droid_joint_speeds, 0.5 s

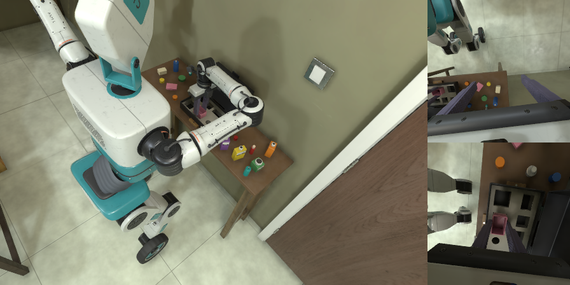R joints 99 13 -100 93 -82 81 -8, 429 -2 58, 0 0 -100, 100 -5 0, 39. L joints 2 122 16 109 126 -94 25, 341 389 262, 0 0 -100, 0 100 0, 128. Torso joints 292. Base. Camera -204 -559 980, 48 33 -81, 71 -69 14

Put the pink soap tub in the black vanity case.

[-0.04, -0.01, -0.03, 0.00, -0.04, -0.04, 0.01, 0.77, 0.00, 0.00, 0.00, 0.00, 0.00, 0.00, 0.00, 0.00, 0.000, 0.000, 0.000, 0.000]
